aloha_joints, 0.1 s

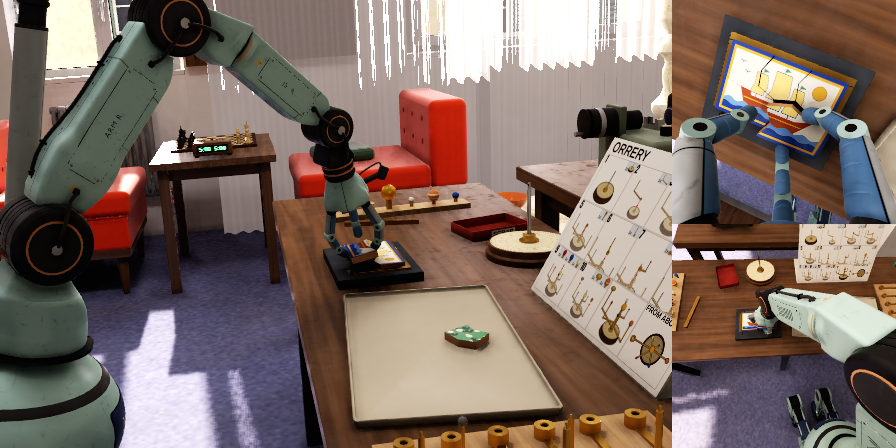R joints -19 20 99 3 33 124, 518 199 826, 24 17 -95, -28 -93 -24, 56, tips 0 -42 147, 29 15 148, -30 14 149. Torso joints 119. Base. Camera 81 -1173 1243, 27 93 -25, 95 -29 -6
[-0.326, 0.349, 1.731, 0.044, 0.571, 2.157, 0.39, 0.000, -0.042, 0.147, 0.029, 0.015, 0.148, -0.030, 0.014, 0.149, 0.119, 0.000, 0.000, 0.000]

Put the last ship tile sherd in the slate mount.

[-0.337, 0.354, 1.720, -0.008, 0.590, 2.209, 0.29, 0.000, -0.043, 0.147, 0.020, 0.013, 0.146, -0.022, 0.013, 0.148, 0.119, 0.000, 0.000, 0.000]
